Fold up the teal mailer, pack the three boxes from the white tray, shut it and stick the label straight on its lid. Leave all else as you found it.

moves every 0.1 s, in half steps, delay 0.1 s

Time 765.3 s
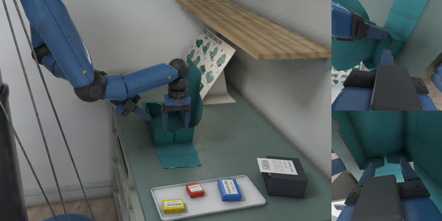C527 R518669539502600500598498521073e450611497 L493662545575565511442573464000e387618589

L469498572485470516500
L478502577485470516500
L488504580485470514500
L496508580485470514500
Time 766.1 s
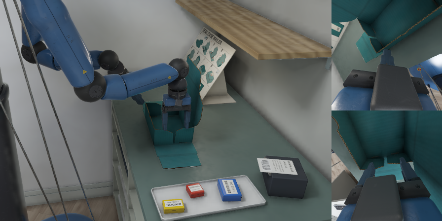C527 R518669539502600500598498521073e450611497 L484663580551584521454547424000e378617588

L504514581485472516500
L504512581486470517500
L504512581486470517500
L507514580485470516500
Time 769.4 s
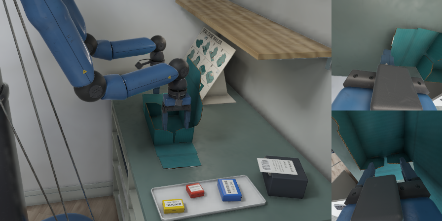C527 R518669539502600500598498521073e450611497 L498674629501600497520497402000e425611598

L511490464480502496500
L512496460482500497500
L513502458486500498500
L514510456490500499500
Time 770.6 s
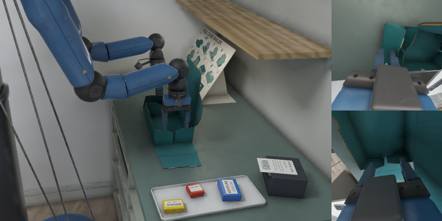C527 R518669539502600500598498521073e450611497 L502668609512598481519479404026e421613593

L511490464
L511498464501500498500
L512504460
L513510458
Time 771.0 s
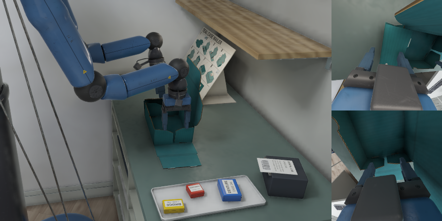C527 R518669539502600500598498521073e450611497 L504665601517597483519479404066e418615590

L512514462500500500500
L512516468501500496500
L511520478502496488500
L512522487502494480494
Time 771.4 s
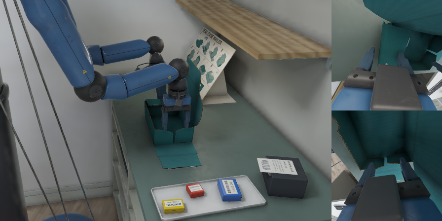C527 R518669539502600500598498521073e450611497 L506667593519597483519480404066e417615588

L513520491504494474500
L512518493507494471485
L512520493513494473500
L515524492518496476500
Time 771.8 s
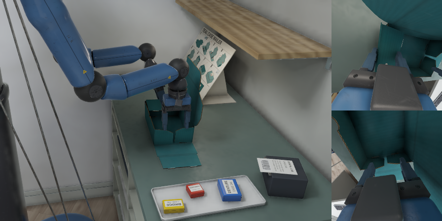C527 R518669539502600500598498521073e450611497 L507670590537592488520479404051e407617586

L514526496519496479500
L513530500519496481500
L510532501517498484500
L505530504516500490477
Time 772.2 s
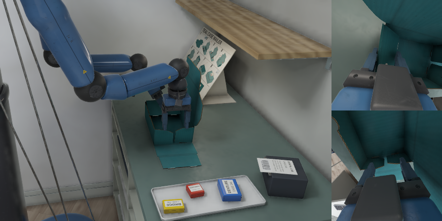C527 R518669539502600500598498521073e450611497 L510675589553585501520489403051e400618584

L501520511514500496500
L501510517513500500460
L500506519514500502460
L501502517513500504490
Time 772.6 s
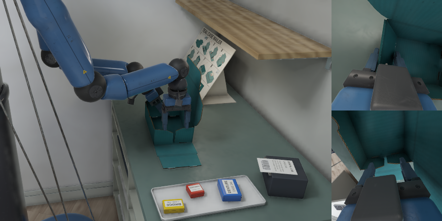C527 R518669539502600501598498521073e450611497 L509679591557582510519499402038e398618584

L502504513513500504490
L504508508514500502492
L505506506511498504492
L503502503506498502472
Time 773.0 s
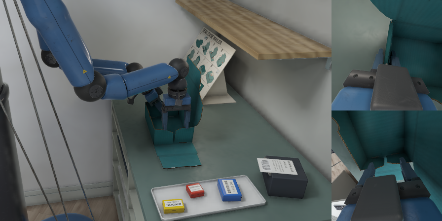C527 R518669540502600500598498521073e450611497 L509680594556581517519508402028e398618584

L503502505
hold
hold
hold
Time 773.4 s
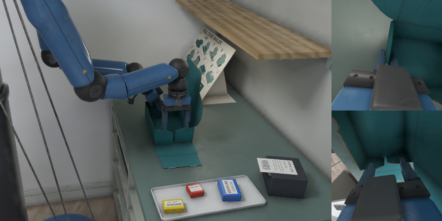C527 R518669540502600500598498521073e450611497 L509680594556581517519507402014e398618584

L503508503508500502497
L503520503
L501530503
L501536503508498502508
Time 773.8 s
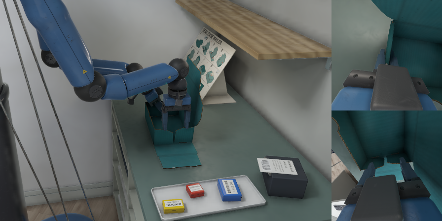C527 R518669540502600501598498521073e450611497 L509680594556581516519507402014e398618584

L502544501505498504508
L502542501503500503508
L504538501504500501510
L504536501504500499509
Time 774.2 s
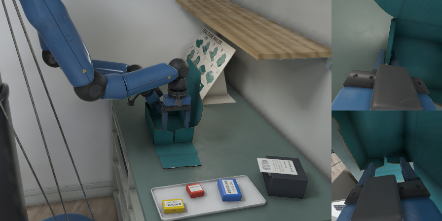C527 R518669540502600501598498521073e450611498 L509682595554582518520508402016e400618584

hold
hold
hold
hold
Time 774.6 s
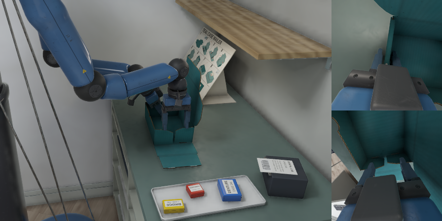C527 R518669540502600501598498521073e450611497 L508682594552583518518509402025e400618584

L506532502504498493500
hold
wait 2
R497512495 L506512500492496491483
R498502493 L507496498482496490500
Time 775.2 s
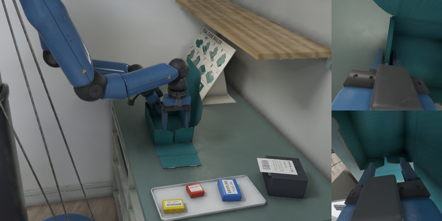C527 R518669540502600501598498521073e450611497 L508682594553583517518508402025e400618584

R497488489499510504500 L508492502488496490500
R497476482499520502460
R496474472500528500460
R495480461500534500460
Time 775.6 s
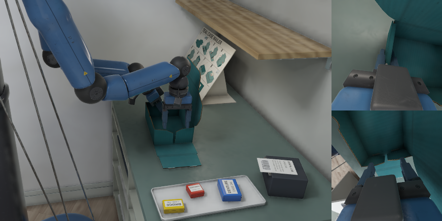C527 R518665536500600500599500511073e449612496 L510681594556582512520500402013e398618584

R496492457500536500460 L498500499
R498502453500536500460
R498506451500536500462 L501500498500502500490
R498508451500536500500 L501502498
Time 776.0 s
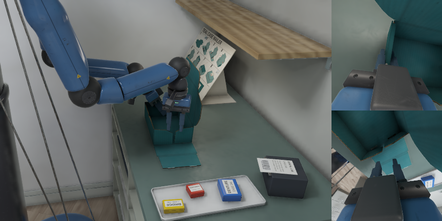C527 R517664527500600500599500484034e446614492 L509681594556582511520500402013e398618584

R502510453500536500500 L500508500
R503512455500538500500 L499512502
R509518459498536499500 L499514502
R514522460498536501500
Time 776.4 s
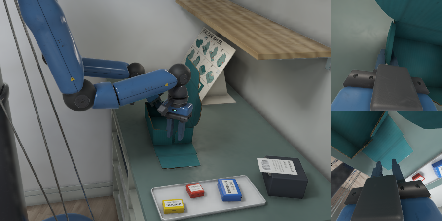C527 R517666516500600501590500456022e443615488 L509681594556582511519500402013e398618584

R518526464499536502500
R519526466500536500500
R517526465500536500500
R517524465500536500500
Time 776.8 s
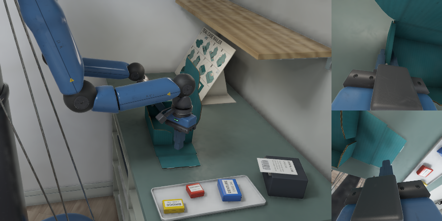C527 R521671508500600500574500433000e444615486 L509681594556582511519500402013e398618584

R518526468498536499500
R518528470498536499500
R512530474500536500500
R508530481500536500500
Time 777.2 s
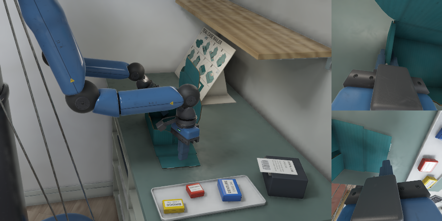C527 R524677500500600500553500415000e446614485 L509681594556582511519500402013e398618584

R505530489500538500500
R504528493500536500500
R501524496500530500500
R501520498500522500500
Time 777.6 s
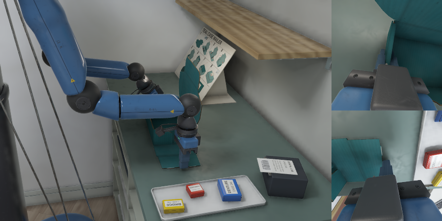C527 R525684498500600500527500404000e447614484 L509681594556582511519500402013e398618584

R502516501500512500500
R502512501
R502508501
hold
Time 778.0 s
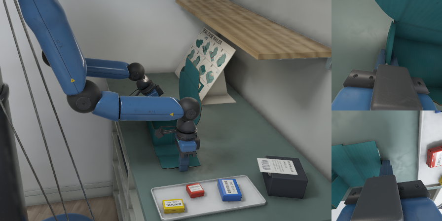C527 R525686498500600500519500402000e448614484 L509681594556582511519500402013e399618584

hold
R499506504
R496502507
R495502511500500500500
R496500511
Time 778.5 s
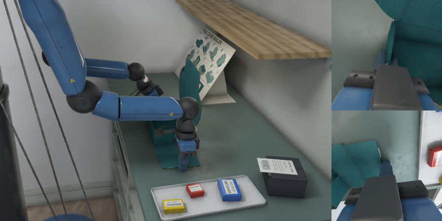C527 R524686498500600500519500402000e447614484 L509681594556582511519500402013e398618584

R499496510
R500488506
R500482506
R500478506
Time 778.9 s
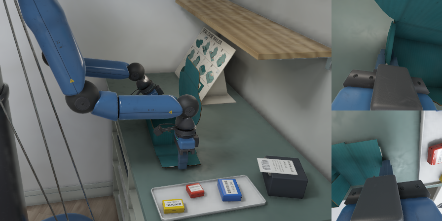C527 R524684499500600500519500402000e446614484 L509681594556582511519500402013e398618584

R499470510
R498464512502500501500
R499464518506500502500
R497468522511500504500
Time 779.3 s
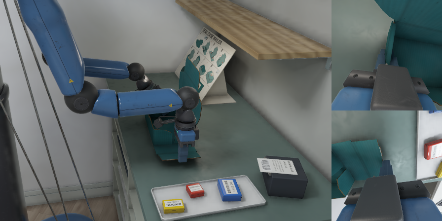C527 R524677500500600501519500402000e446614484 L509681594556582511519500402013e398618584

R498474529516500503500
R496480534518500503500
R494488540518500503500
R493496542518500503500
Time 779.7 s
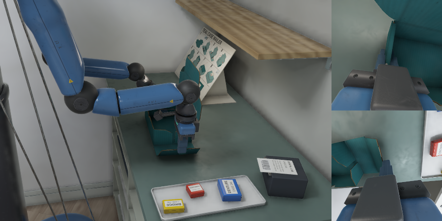C527 R523671506498599511518512402000e446615484 L509681594556582511519500402013e399618584

R493502544515500505500
R493504544510500503500
R496506541
R496506534503500499516
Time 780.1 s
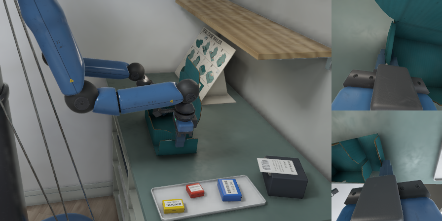C527 R521671515496598520518520404000e446614485 L509681594556582511519500402013e398618584

R498500527501500496500
R498494520502502492532
R497484522503502490500
R496476526501502490539
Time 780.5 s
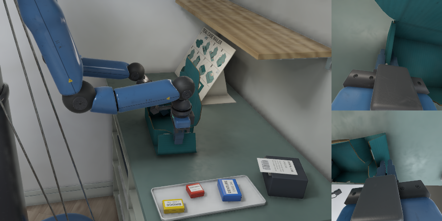C527 R520670520501598521518521404016e444615486 L509681594556582511519500402013e398618584

R496476532501502490500
R497480537503502490528
R496488539
R495496538501500498500
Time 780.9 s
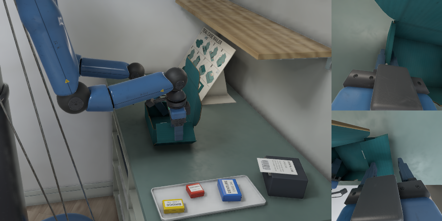C527 R519665527508597523518521404065e440616486 L509681594556582511519500402013e398618584

R493504542
R493510544501500498500
R494512540
R496514534501500498500
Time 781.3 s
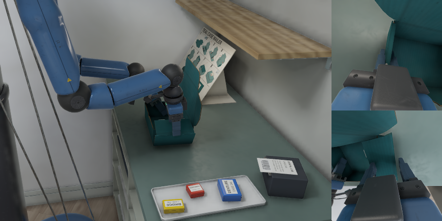C527 R517666536510597523518521404065e439616488 L509681594556582511519500402013e398618584

R501518525504502489500
R505520518505506478494
R507520512504506472500
R507518511505506470485
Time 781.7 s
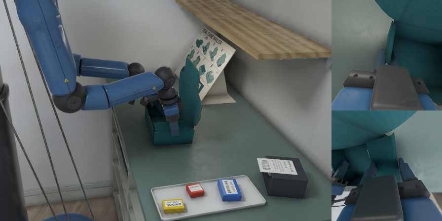C527 R517669541522595525518521404065e436616488 L509681594556582511519500402013e398618584

R509522511499506470500
R510524514494506473500
R512526510491504474500
R509528505489502474500
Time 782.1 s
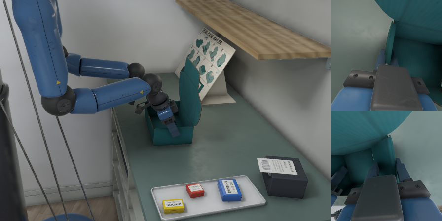C527 R518674543543588522518515403051e429618485 L509681594556582511519500402013e399618584

R506530502490502478500
R504528499490502484477
R505518491488500490500
R505510485487500496460
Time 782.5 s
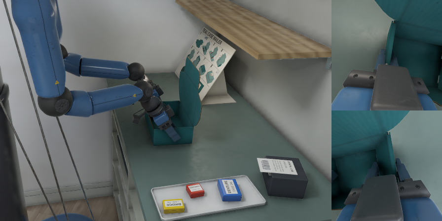C527 R519679543556582514519505402051e426618484 L509681594556582511519500402013e399618584

R505506483488500498460
R505504485486500498460
R505506485486500498490
R505512485482502499490
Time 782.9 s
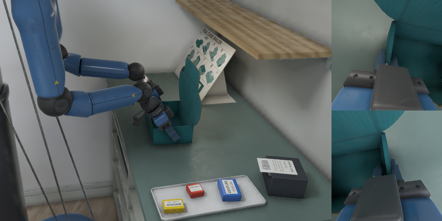C527 R520679540558581510520498402021e426618484 L509681594556582511519500402013e399618584

R504510493484502499492
R505508497489502501492
R506502502494502500479
hold
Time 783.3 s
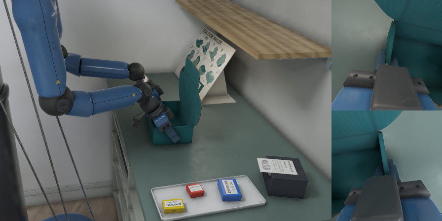C527 R520680538558582504519491402015e427618485 L509681594556582511520500402013e398618584

hold
hold
R503506499492502498497
R503518499
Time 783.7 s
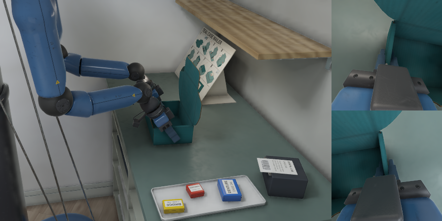C527 R520680538557582506520493402014e427618484 L509681594556582511520500402013e398618584

R502528499
R502536499492502500508
R503544497
R504540499494502498508
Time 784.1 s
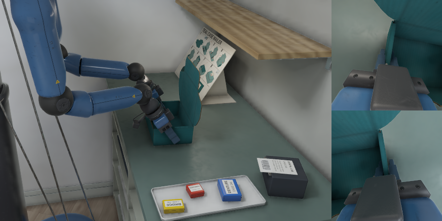C527 R520682538557582505519492402016e427618485 L509681594556582512519501402013e399618584

R504538499495502496510
hold
hold
R507534498496504493500
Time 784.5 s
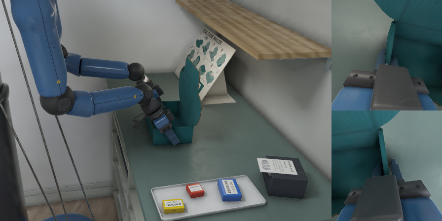C527 R519682538555583505521492403026e428617486 L509681594556582512519501402013e399618584

R507530498
R507508498
R508488500
R508486500
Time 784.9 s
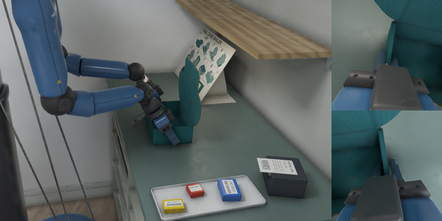C527 R519682538554584504521491403026e428618486 L509681594556582511519500402013e399618584

R504492499 L498514499
hold
hold
hold
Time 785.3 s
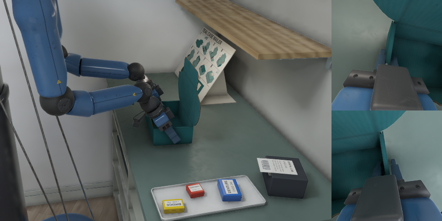C527 R520680538558582503519490402026e427618485 L509681594556582511519500402013e398618584

hold
R504502501
hold
hold
hold
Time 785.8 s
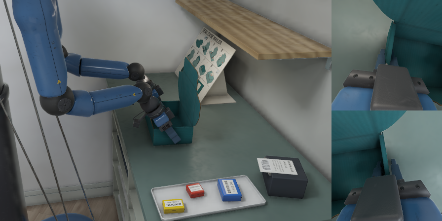C527 R520680538558581503519490402026e427618485 L509681594556582511519500402013e398618584

R499488502512500502504 L497490497498500499517
R496472505522500505500 L495466496
R489454501 L494454498
R481440494504500501500 L489462496501502498500
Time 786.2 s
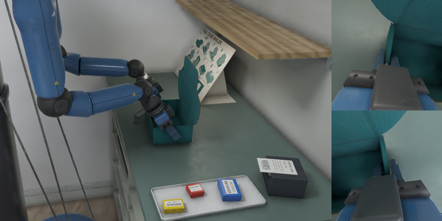C527 R520676539556582510519499402026e425618483 L509677594556582511519500402025e397618584

R477426487 L486460498502506501500
R481426473500500500540 L486454498501512504500
R498456445499498502540 L485450502501520509500
R515492417498498506527 L487448509504526514500
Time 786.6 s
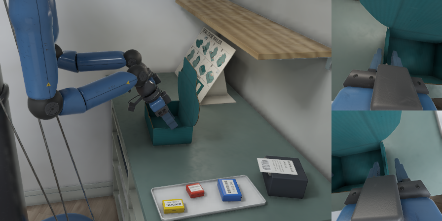C527 R516661534556582511519500402051e421618479 L506667593555583508513501401030e394618584

R525510405496498513500 L490450520504530514500
R527516406495496517500 L491456531504530514500
R526518408494494519500 L491464541504530514500
R524518407494494521500 L495472551504530514500
